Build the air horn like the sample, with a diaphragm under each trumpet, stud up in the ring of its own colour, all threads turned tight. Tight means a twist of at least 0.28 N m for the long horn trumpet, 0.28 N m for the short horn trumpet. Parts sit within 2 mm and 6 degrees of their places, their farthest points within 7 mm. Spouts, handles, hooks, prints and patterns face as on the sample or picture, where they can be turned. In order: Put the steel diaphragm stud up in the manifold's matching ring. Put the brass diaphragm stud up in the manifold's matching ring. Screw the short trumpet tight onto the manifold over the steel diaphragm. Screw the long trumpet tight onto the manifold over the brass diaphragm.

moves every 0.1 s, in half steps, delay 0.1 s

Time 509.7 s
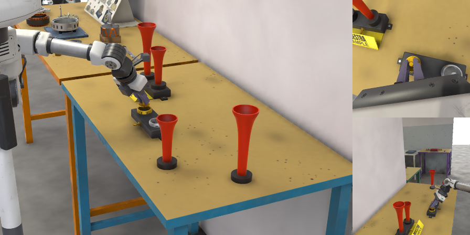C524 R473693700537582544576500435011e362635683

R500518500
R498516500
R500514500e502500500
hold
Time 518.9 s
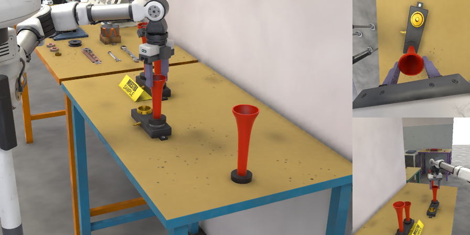C524 R484666675500600499565501576058e395620683

hold
hold
hold
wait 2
R499504504502526498500e502512502
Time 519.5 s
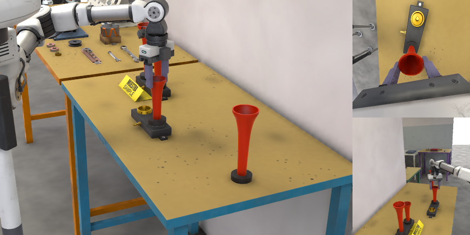C524 R484666675500600499567501575058e395620683

R499504504502554498500
R500504502502580498500
R500504502502596498500
R500502500503604497500
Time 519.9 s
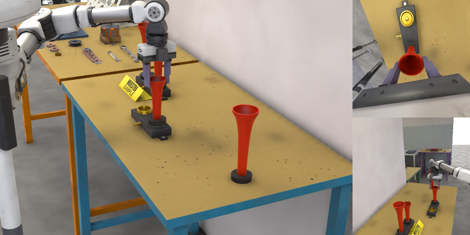C524 R484666674499600499595501532058e395623684

R500502500503606497500e496502501
R502502500501606496500e494490499
R502502500501606496500
R502502500501604496500
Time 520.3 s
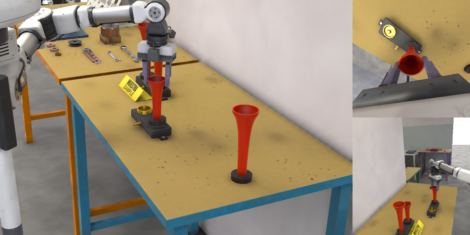C524 R484666674498600500589502455058e396622683

R502502498499604496500
R502502498499606496500e492496500
R502502498499606496500
R502502498497604495500
